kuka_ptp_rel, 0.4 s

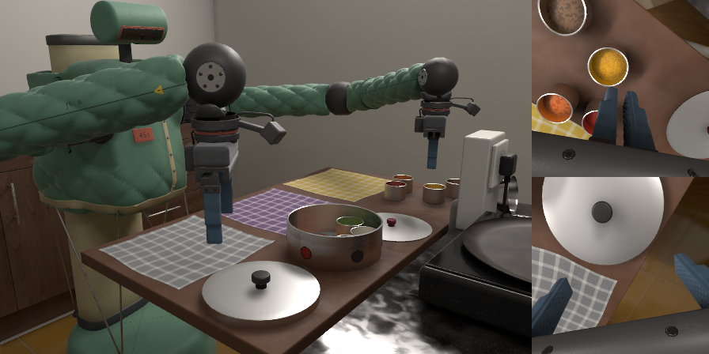R joints 95 62 -81 95 93 -103 3, 789 -471 913, 0 0 -100, 50 -87 0, 110. L joints 91 30 -79 74 87 -101 57, 945 162 884, 0 0 -100, 22 -98 0, 8. Torso joints 439. Base. Camera 1189 -958 1146, -53 81 -26, 84 54 -2

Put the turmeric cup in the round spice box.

R: PTP_REL {A1 -0.03, A2 0.04, A3 -0.01, A4 -0.02, A5 0.00, A6 0.05, A7 -0.05}
L: PTP_REL {A1 -1.58, A2 1.09, A3 -0.48, A4 0.06, A5 -0.80, A6 1.84, A7 -2.61}
L: GRIP(9.1)
